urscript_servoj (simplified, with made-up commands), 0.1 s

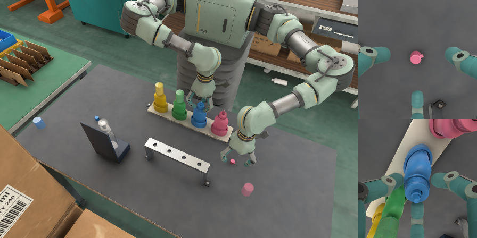R joints 104 0 -107 103 -105 85 -106, 387 81 138, 0 -1 -100, 100 2 0, 40, tips 0 -28 147, 25 14 147, -24 14 146. L joints 99 46 -120 97 -108 77 99, 506 291 60, -1 0 -100, 30 95 -1, 77, tips 0 47 147, 40 -23 147, -40 -23 147. Torso joints 409. Base. Camera 1012 274 861, -56 -26 -79, -44 90 1
right: servoj([1.8119, -0.0072, -1.8588, 1.8003, -1.8255, 1.4782, -1.8454])
right: rq_move(182)
right: set_thumb([0.000, -0.028, 0.147])
right: set_index([0.025, 0.014, 0.147])
right: set_middle([-0.024, 0.014, 0.146])
left: servoj([1.7306, 0.8023, -2.1008, 1.6956, -1.8836, 1.3521, 1.7357])
left: rq_move(117)
left: set_thumb([0.000, 0.047, 0.147])
left: set_index([0.040, -0.023, 0.147])
left: set_middle([-0.040, -0.023, 0.147])
set_torso([0.409])
set_base([0.000, 0.000, 0.0000])

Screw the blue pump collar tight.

right: servoj([1.8443, -0.0126, -1.8942, 1.7986, -1.7695, 1.4220, -2.4785])
right: set_index([0.025, 0.015, 0.146])
set_base([0.000, 0.000, -0.0001])
